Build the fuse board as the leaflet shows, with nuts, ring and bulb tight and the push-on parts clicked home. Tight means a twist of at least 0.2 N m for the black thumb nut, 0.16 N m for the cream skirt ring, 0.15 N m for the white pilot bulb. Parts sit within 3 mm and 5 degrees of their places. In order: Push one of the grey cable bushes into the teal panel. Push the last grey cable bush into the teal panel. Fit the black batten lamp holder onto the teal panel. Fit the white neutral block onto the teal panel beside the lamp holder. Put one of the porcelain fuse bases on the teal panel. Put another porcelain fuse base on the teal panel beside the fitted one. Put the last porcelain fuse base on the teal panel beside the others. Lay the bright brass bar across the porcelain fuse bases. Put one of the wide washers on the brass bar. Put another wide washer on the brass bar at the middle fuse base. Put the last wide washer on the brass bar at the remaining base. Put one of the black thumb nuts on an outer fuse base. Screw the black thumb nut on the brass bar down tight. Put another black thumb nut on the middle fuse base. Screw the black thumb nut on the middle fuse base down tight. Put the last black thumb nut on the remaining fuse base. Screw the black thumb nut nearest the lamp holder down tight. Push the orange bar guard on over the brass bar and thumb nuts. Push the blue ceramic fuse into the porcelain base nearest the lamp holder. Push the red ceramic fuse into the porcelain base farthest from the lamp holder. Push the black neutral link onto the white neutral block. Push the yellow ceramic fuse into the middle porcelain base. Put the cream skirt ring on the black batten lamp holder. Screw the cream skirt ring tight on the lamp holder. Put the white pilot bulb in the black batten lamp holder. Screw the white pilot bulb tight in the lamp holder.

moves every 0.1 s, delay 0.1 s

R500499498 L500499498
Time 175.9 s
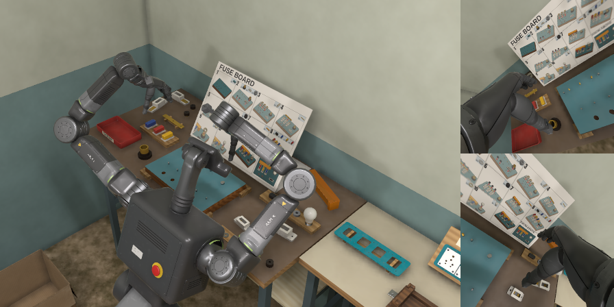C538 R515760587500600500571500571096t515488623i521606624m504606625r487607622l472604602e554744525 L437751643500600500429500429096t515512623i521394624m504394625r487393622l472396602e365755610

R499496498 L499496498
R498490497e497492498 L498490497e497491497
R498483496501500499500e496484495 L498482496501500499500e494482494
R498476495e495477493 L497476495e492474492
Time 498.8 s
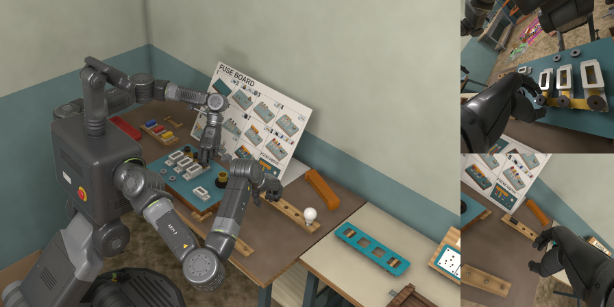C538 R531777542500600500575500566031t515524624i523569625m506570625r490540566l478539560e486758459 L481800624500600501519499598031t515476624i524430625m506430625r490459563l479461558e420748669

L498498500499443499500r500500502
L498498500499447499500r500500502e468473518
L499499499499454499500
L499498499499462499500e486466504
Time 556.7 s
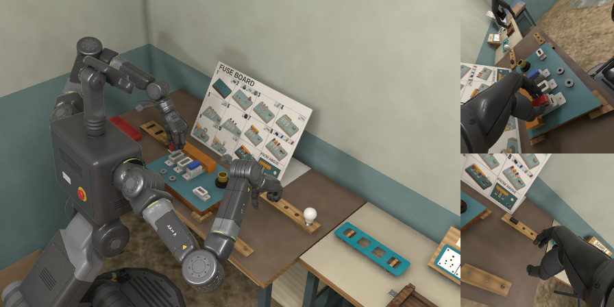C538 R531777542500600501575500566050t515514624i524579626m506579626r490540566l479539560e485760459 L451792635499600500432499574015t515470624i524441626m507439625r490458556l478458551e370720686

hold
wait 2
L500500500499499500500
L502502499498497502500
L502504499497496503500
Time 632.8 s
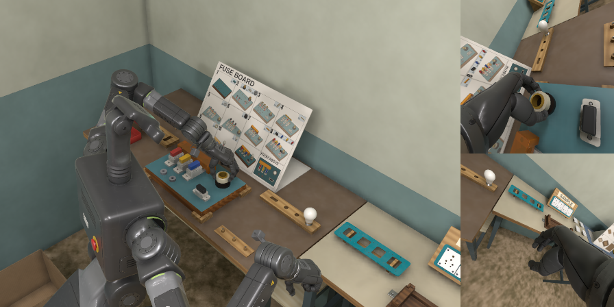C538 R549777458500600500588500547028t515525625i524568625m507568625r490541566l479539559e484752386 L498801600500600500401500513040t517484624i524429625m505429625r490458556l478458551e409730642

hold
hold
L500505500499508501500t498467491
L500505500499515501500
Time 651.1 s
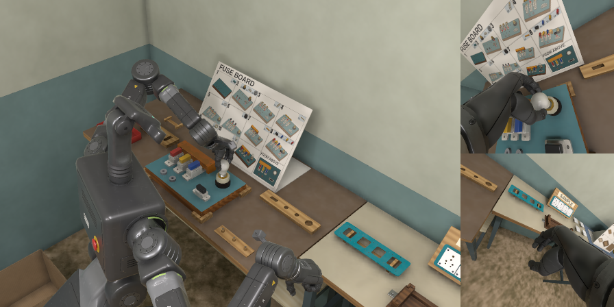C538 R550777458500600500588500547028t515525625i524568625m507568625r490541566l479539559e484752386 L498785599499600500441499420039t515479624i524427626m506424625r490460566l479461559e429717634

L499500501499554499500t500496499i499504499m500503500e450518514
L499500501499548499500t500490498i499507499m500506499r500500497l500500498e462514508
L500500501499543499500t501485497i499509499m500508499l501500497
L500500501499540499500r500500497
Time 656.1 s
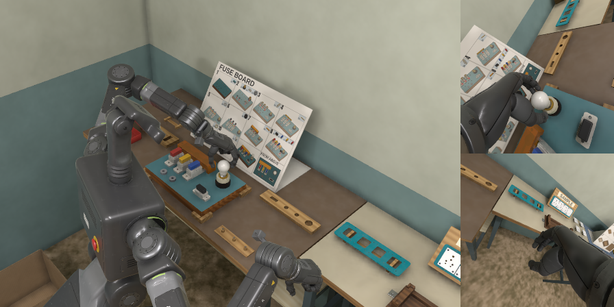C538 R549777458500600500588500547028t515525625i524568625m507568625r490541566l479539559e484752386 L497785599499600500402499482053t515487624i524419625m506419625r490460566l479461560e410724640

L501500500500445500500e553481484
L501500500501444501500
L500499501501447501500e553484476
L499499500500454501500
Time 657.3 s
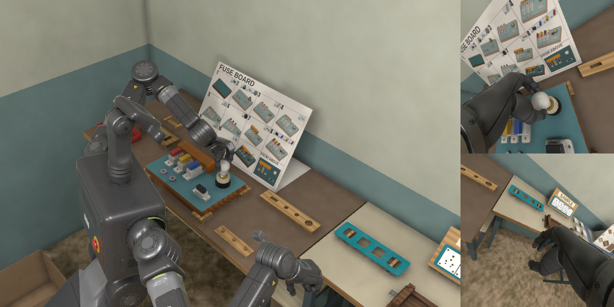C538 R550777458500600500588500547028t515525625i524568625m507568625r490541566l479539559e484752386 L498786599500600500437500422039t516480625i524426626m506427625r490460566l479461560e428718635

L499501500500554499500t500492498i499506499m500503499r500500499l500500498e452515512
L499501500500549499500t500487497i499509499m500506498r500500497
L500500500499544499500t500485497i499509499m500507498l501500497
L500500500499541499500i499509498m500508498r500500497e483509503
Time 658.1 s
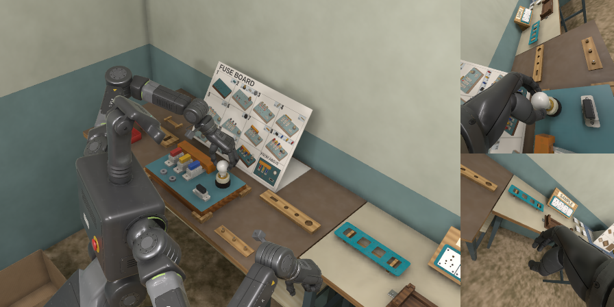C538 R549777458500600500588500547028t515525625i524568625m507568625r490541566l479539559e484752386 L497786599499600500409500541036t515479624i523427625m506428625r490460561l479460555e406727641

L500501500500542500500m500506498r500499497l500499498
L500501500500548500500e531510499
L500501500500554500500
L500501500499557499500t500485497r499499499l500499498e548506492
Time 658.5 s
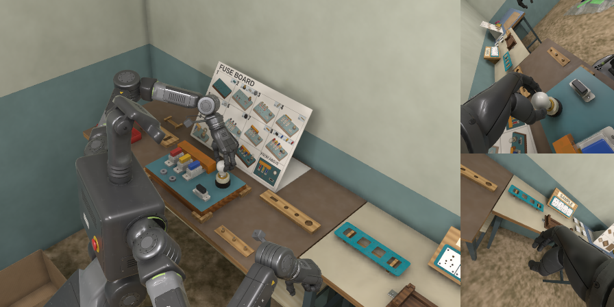C538 R549777458500600500588500547028t515525625i524568625m507568625r490541566l479539559e484752386 L497786599499600500448499585036t516479624i523427625m505428625r490459558l479459553e414731642

L500501500499558500500
L500501500500558500500
L500501500500556500500r500498499e547502482
L499501500500550500500
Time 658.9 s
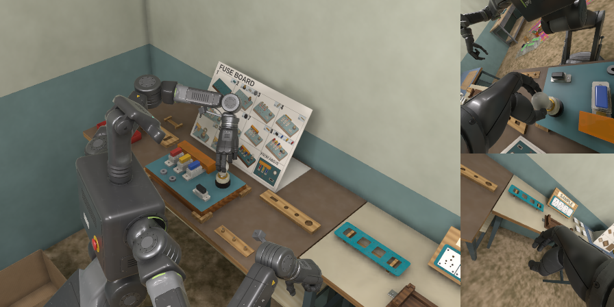C538 R550777458500600500588500547028t515525625i524568625m507568625r490541566l479539559e484752386 L498786599500600500526500597036t516479624i523427625m505428625r490459557l478458551e433734637

L499501500501540500500t500489498i500506499m500504499r500499500
L499501500501523501500t500497500i500502500m500501500r500501500e518498490
L499500501501505501500t500501500i500499500m500499500
L499500501501484501500t499501500i499498500m500498500r500501500
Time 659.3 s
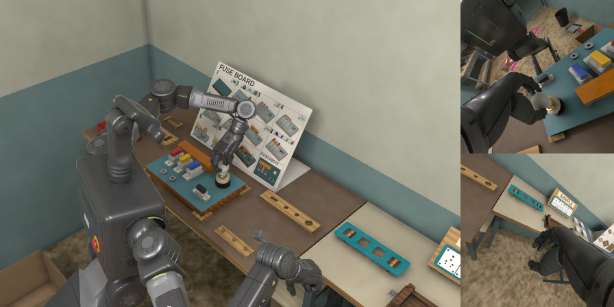C538 R550777458500600500588500547028t515525625i524568625m507568625r490541566l479539559e484752386 L498786599500600499573501569036t516479624i524427625m505428625r490457556l478458551e445734631

L498499501501467500500t499502500i500498500m500498500
L498498502501454500500t500502500i500498500m500497500e466498516
L498498502500447500500t501506500i500494500m500494500r500501502l500501501
L498499501500444500500t500506500i500495500m500494500r500503503l500501504e453497516
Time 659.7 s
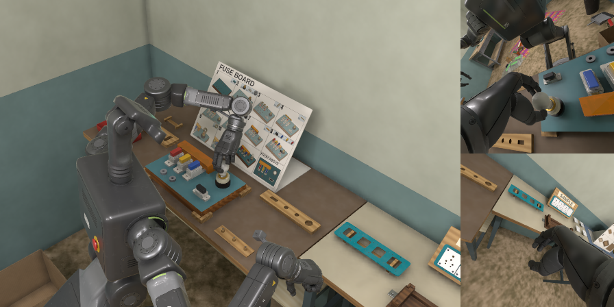C538 R550777458500600500588500547028t515525625i524568625m507568625r490541566l479539559e484752386 L498786599500600500541500591042t515482624i524425625m505426625r490458556l478458551e437734635

L498499501500443500500m501496500r500501506l500501503
L499499501500442500500t499501500r500500504l501501505e450493510
L499499501500444500500i500499500r500500503l500500503
L499499500500450499500m500499500r500500502l500500503e466484500
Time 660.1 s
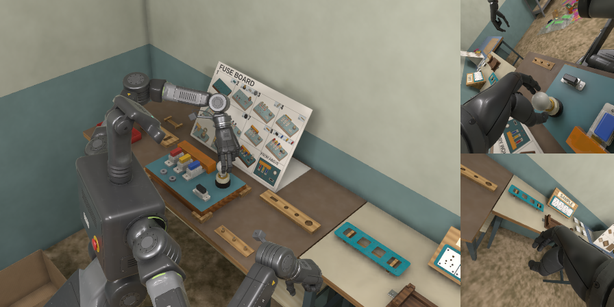C538 R550777458500600500588500547028t515525625i524568625m507568625r490541566l479539559e484752386 L498786599499600500463500593052t515487624i524420625m506420625r490460562l478460555e418732641

L499498500500456499500r500500502
L499498500500460499500r500500502
L500499500500462500500r500500502l501500501e490482496
L500499499500463500500e497488497
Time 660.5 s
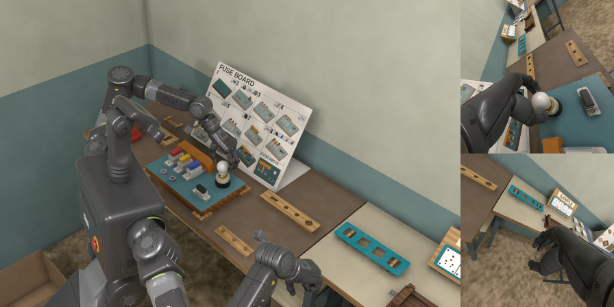C538 R549777458500600500588500547028t515525625i524568625m507568625r490541566l479539559e484752386 L498786599500600500414500551053t515487624i524419625m506419625r490460564l478460558e407726641

L500500499500462500500e503500500
L500500500500459500500l500501501
L500499502500457500500
L500499501500454500500
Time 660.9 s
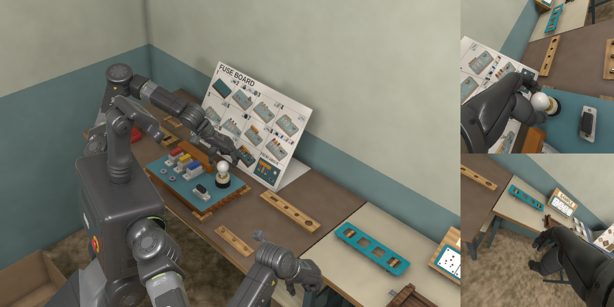C538 R549777458500600500588500547028t515525625i524568625m507568625r490541566l479539559e484752386 L497786599499600500400499499053t515487624i524419625m506419625r490460565l479460559e407723640

L501500500500449500500
L501499500500445500500e553481483
L500499500501444501500
L500499501501447501500e553485476
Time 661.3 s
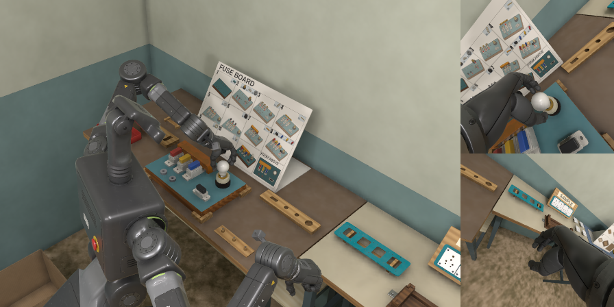C538 R549777458500600500588500547028t515525625i524568625m507568625r490541566l479539559e484752386 L498786599500600499424499435053t515487624i524419625m506419625r490460566l478461559e422718636

L500500501501453501500
L499500501500466501500t500495500i500505500m500504500
L498500500500484501500
Lt500495500i500505500m500504500
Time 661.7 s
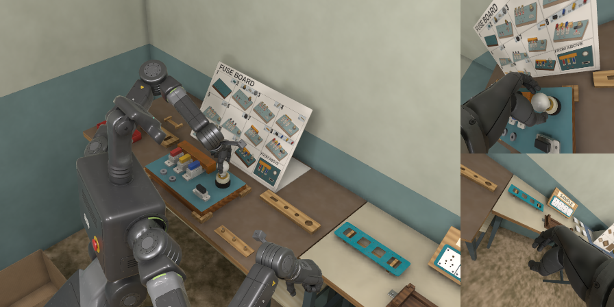C538 R550777458500600500588500547028t515525625i524568625m507568625r490541566l479539559e484752386 L498786599501600500479500402051t515486624i524420625m506420625r490460566l478461559e440714628

Lt500496500i500505500m500504500
Lt500496500i500505500m500504500
Lt500496500i500505500m500504500
Lt500501500i500499500m500504501
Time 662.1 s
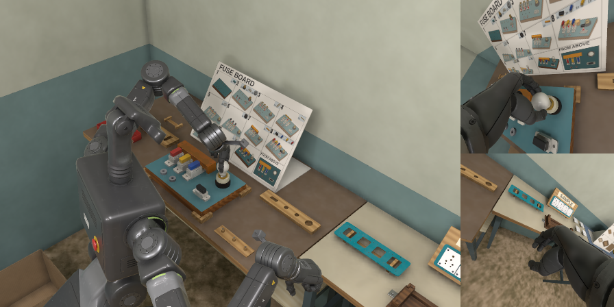C538 R550777458500600500588500547028t515525625i524568625m507568625r490541566l479539559e484752386 L498786599500600500482500402039t515481624i524427625m506426625r490460566l478461559e441714628

Lt500499500i500501500m500500501
Lt501492499i500504499m500502499r500499499l500500499
L500500501499508500500t501488498i499506499m500504498r500500497l501500497
L500500501499523500500i499506499m500505498e481499509
L499500501500539500500t500489498i499507499m500506499r500500497l501499497
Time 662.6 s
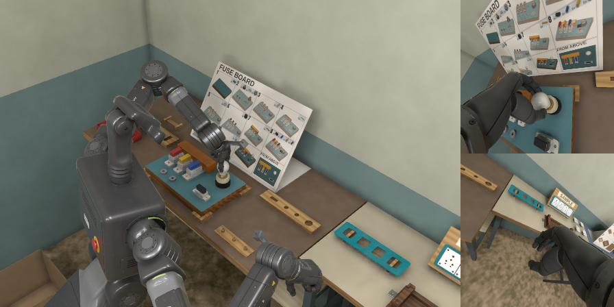C538 R550777458500600500588500547028t515525625i524568625m507568625r490541566l479539559e484752386 L498786599500600500479500402037t515479624i524427625m506427625r490460564l479461558e440714628

L499501501500549499500r500500497
L499501501500555499500t500488498r500500497l500500498e446516523
L499502501499557499500t501486497i499508498m500506498r500500497l500500498
L499502501500554499500t501485497m500507498l500500498
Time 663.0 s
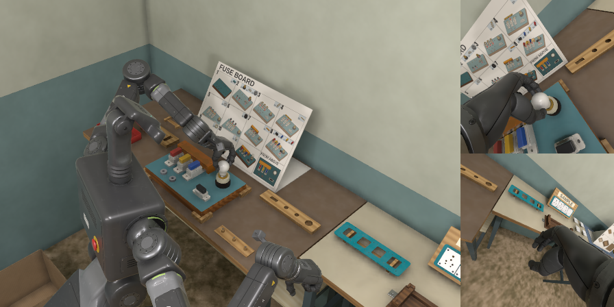C538 R549777458500600500588500547028t515525625i524568625m507568625r490541566l479539559e484752386 L498786599499600500418499443036t515479624i524428625m506428625r490460560l479460555e423717636

L499502501500549499500i499509499r500499498l500499498
L499502501500544500500r500499498l500499498e474512505
L500502501499540500500
L501502501499539499500
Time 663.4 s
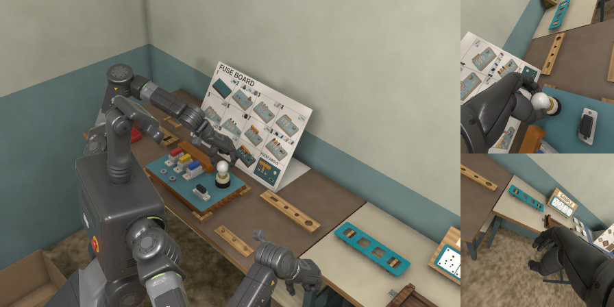C538 R549777458500600500588500547028t515525625i524568625m507568625r490541566l479539559e484752386 L497786599499600501400499507035t515478624i523428626m506428625r490459557l478459552e408724641

L501501501499538499500r499499499l500499499
L500502501499539500500
L501502501499541500500
L501502501499544500500t500484497i499508498r500498499
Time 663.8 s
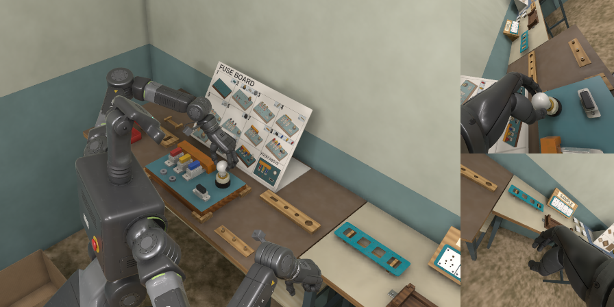C538 R549777458500600500588500547028t515525625i524568625m507568625r490541566l479539559e484752386 L497786599500600501419499558035t515478624i523428626m506428625r490459556l478458551e407729642

L501502501499549500500
L500502500499554500500e540509496
L500502499498557500500
L500502499499558501500e551505488
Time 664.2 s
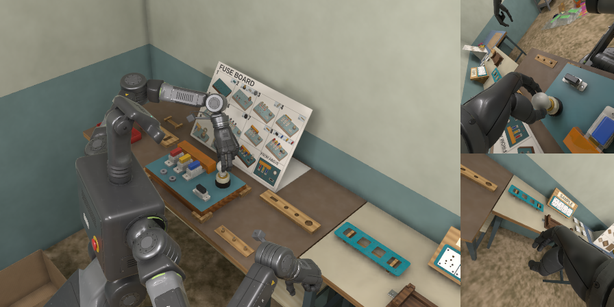C538 R549777458500600500588500547028t515525625i524568625m507568625r490541566l479539559e484752386 L498786600501600501476499597035t515478624i523428626m506428625r490457556l478458551e418733641

L500502499499558501500
L500502499499556501500e550501481
L500502499499550501500
L499502499500540501500t500489498i500506499m500504499
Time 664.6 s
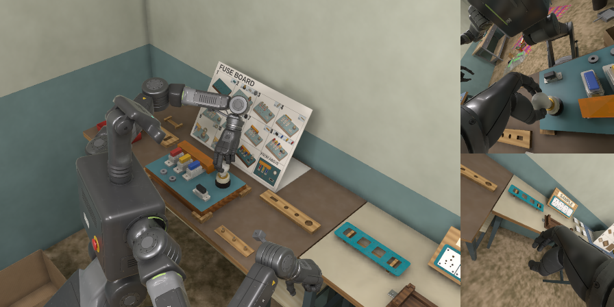C538 R550777458500600500588500547028t515525625i524568625m507568625r490541566l479539559e484752386 L498786600501600500552500585035t515478624i523428626m506428625r490457556l478458551e438735636

L499502499500523501500t500497500i500502500m500501500
L499501499500505501500t500501500i500499500m500499500
L498500500500484501500i499498500m500498500e491498505
L498500500500467501500t499501500i499498500m500498500
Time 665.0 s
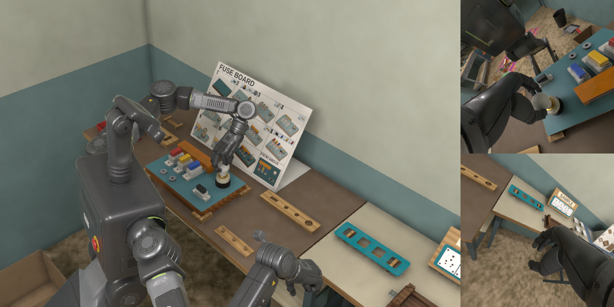C538 R550777458500600500588500547028t515525625i524568625m507568625r490541566l479539559e484752386 L498786599501600500571500571038t516480625i524427626m506428625r490457556l478458551e445735632

L498499500500454501500t500502500i500497500m500497500
L498498500499447500500t500505500i500494500m500494500r500501502l500501501e458498517
L498498500499443500500t501507500i500493500m500494500r500502504l500502504
L499498500499442500500t500505500i500496500r500501503l501503504
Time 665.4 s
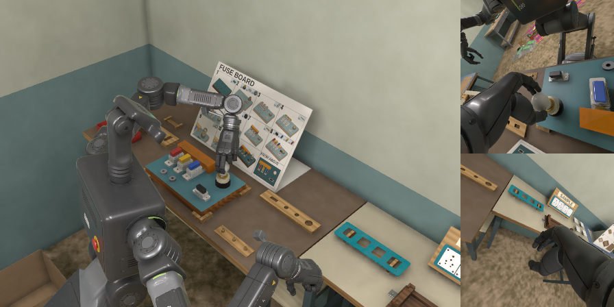C538 R550777458500600500588500547028t515525625i524568625m507568625r490541566l479539559e484752386 L498787599500600501513499599047t515484625i523422626m506422625r490458557l478459552e433735638

L499499500499443500500t500502500m500498500r500501506l501501505e450495510
L499498500499444500500
L499498499499449500500l500499503e464485501
L500498499499455500500r500500502l500500502
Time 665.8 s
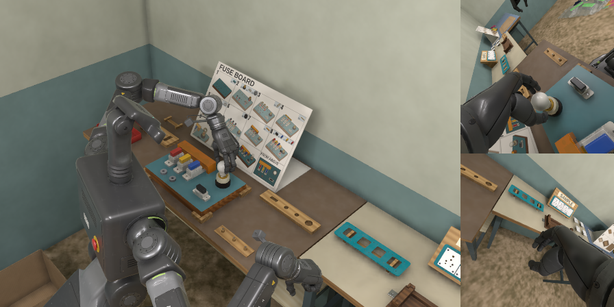C538 R550777458500600500588500547028t515525625i524568625m507568625r490541566l479539559e484752386 L498787600499600500438499579053t515488625i523419626m506420625r490459563l479461557e414732642

L500499500500459499500r500500502
L499500500500461500500e489486497
L499499500500462500500r500500501l501500501e495491498
L500499500500461500500
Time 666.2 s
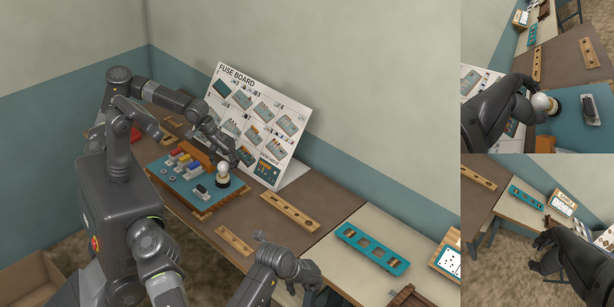C538 R549777458500600500588500547028t515525625i524568625m507568625r490541566l479539559e484751386 L497787599499600500405499532053t515488625i523419626m506419625r490459565l478461559e406726641

L501499500500460500500
L501499500500459500500
L500499500500454500500
L500499501500448500500e543483489
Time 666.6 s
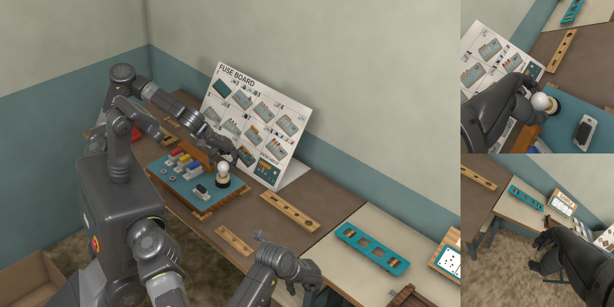C538 R549777458500600500588500547028t515525625i524568625m507568625r490541566l479539559e484752386 L497786599499600499403499476053t515488625i523419626m506419625r490459566l479461560e410723640

L501500501500444500500
L501500500500443501500e559482477
L500501500500446501500
L499499500501453501500e543489478
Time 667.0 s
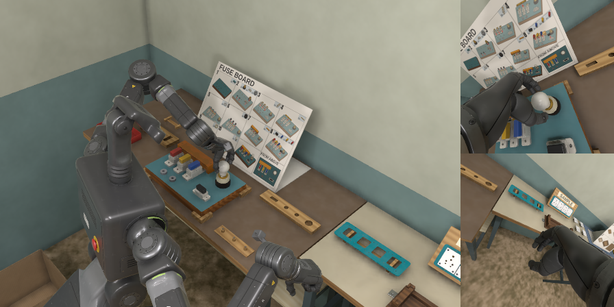C538 R550777458500600500588500547028t515525625i524568625m507568625r490541566l479539559e484752386 L498786599501600499448499414053t515488625i523419626m506419625r490459566l479461560e429717634

L498500500501469501500t500495500i500505500m500505500
L499500501500486501500
L499500501500506501500t500495500i500505500m500505500
L499500501500525501500t500496500i500506500m500505500
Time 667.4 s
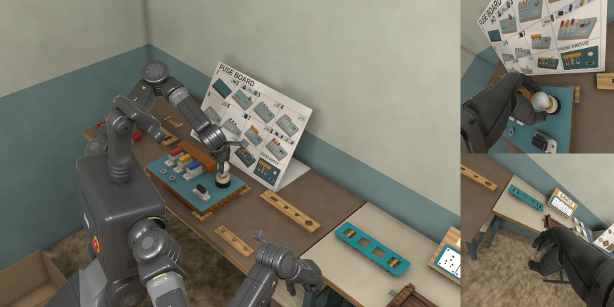C538 R550777458500600500588500547028t515525625i524568625m507568625r490541566l479539559e484752386 L498786599500600500481500402045t515484625i523424626m506424625r490459566l479461560e441714628

L498500501500540500500t500496500i500506500m500505500
L498501501499550500500t500495500i500502500m500499500e452509522
L499501500499555500500t500495500i500501499m500498500
L499501499500558500500t500496499i500505499m500503499
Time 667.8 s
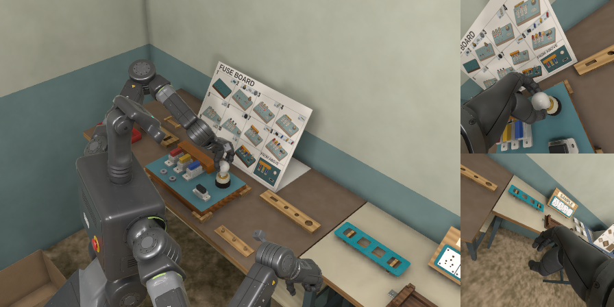C538 R550777458500600500588500547028t515525625i524568625m507568625r490541566l479539559e484752386 L498787599499600500430499428039t515480625i524426626m506426625r490459566l479461560e428717634

L499501500500554499500t500491498i500509498m500508498r500500498l500500498e452518513
L499501501499548499500t500486496i499511498m500511497r500500497e462510507
L499501500499544499500t500485497m500509498l501500497
L500500500499541499500r500500497
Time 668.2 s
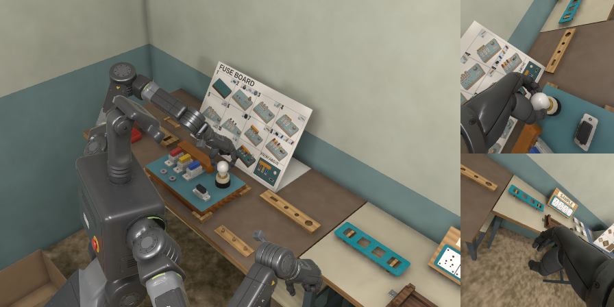C538 R549777458500600500588500547028t515525625i524568625m507568625r490541566l479539559e484752386 L498787599499600500400499493036t516479624i524429625m506428625r490459563l479461558e410722640

L500500501499539499500m500507498r500500497l501500498
L500500501499538499500t501484497l500500498e499518504
L500500501499539500500r500500497l500500498
L501500501499540500500
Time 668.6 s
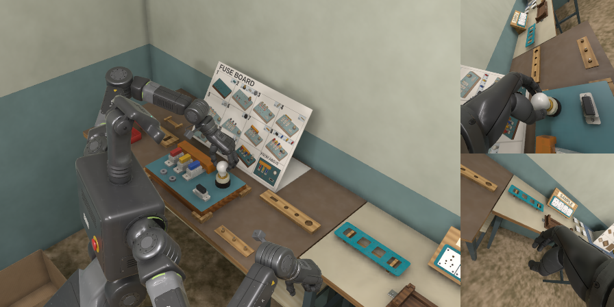C538 R549777458500600500588500547028t515525625i524568625m507568625r490541566l479539559e484752386 L497787599500600500411500547036t515479624i524429625m506428625r490459560l479461555e406728641

L501501500500543499500r500499497l500499498
L501501500500548499500
L500501500500554500500e540508496
L501501500499557500500r499499499l500499499
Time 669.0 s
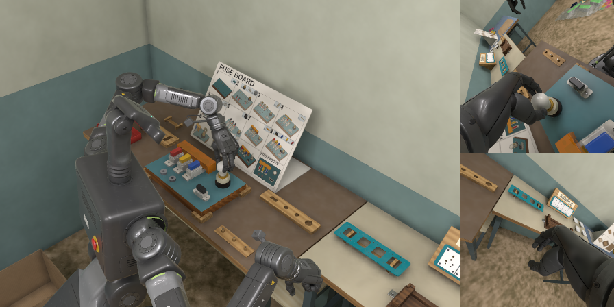C538 R549777458500600500588500547028t515525625i524568625m507568625r490541566l479539559e484752386 L497787599500600500457499590036t516479624i524429625m506428625r490459557l479460553e414733642

L501501500499557500500e550504488
L500501500500558500500
L500501499500557500500t499484496r500499499l500499499e548499481
L500501499500551500500
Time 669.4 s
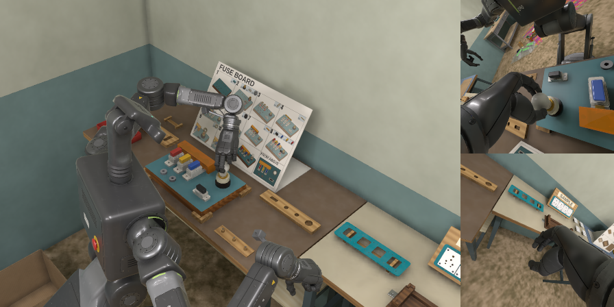C538 R550777458500600500588500547028t515525625i524568625m507568625r490541566l479539559e484752386 L498787600500600500535500594035t516479624i524429625m506429625r490458557l478459552e433735638

L500501499501541500500t499489498i499505499m500504499
L499501499501523500500t500497500i500501500m500501500l500501500
Lt499500500i500499500m500499500r500501501l500501501
Lt499501500i500498500m500498500
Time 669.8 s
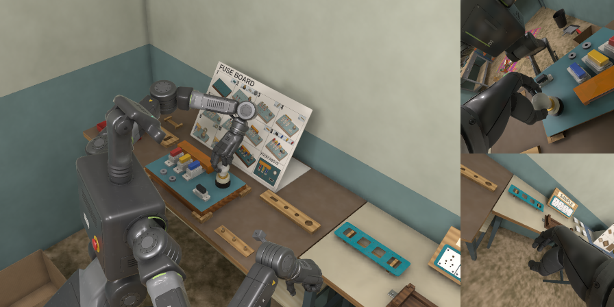C538 R550777458500600500588500547028t515525625i524568625m507568625r490541566l479539559e484752386 L498787599501600499573500568037t518481625i524429625m506429625r490457556l478458551e445735632

Lt498501500i500498500m500497500
Lt499501500i500497500m500497500
Lt499505500i500493500m500494500r500500502l501500501
Lt498506500i500493500m500493501r500502503
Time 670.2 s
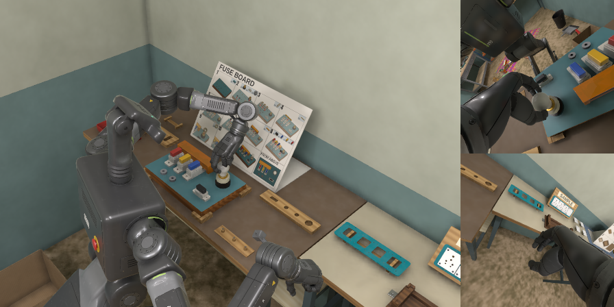C538 R550777458500600500588500547028t515525625i524568625m507568625r490541566l479539559e484752386 L498788599500600500573500568043t517483625i524426625m506426625r490458557l478459552e445735632

L499499501500494500500r500501506l501503503
L500498501500480500500t499501500l501502504e489497506
L500497501500465500500m500499500r500501503l501502503
L499497501500453500500r500500502l500500502
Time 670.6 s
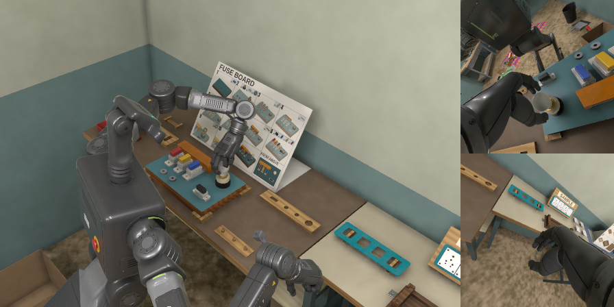C538 R550777458500600500588500547028t515525625i524568625m507568625r490541566l479539559e484752386 L498787599500600500560500580054t515488625i524420625m506419626r490460563l479461556e443735633

L498498501500446500500r500500502l500500502e454499518
L498498501499443500500
L499498501499443500500r500500502l500500502e448495513
L499499501500443500500r500500501
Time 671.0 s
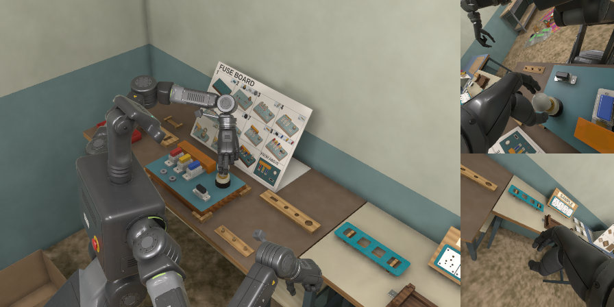C538 R550777458500600500588500547028t515525625i524568625m507568625r490541566l479539559e484752386 L498787599499600500488500599053t515488625i524420625m506419626r490460565l479461558e427735639

L499499500500446499500e457489505
L499499500500451499500e466484500
L499498500500457499500
L500499500500460499500
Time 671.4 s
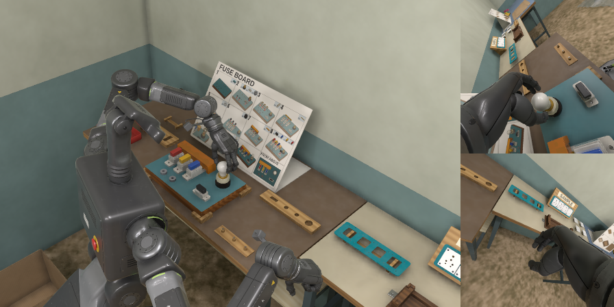C538 R549777458500600500588500547028t515525625i524568625m507568625r490541566l479539559e484752386 L498787600499600500425499566053t515488625i524420625m506419626r490460566l478462559e410730642

L500499500500461499500
L499499500500462500500
L499499500500461501500e505495499
L500499500500459500500
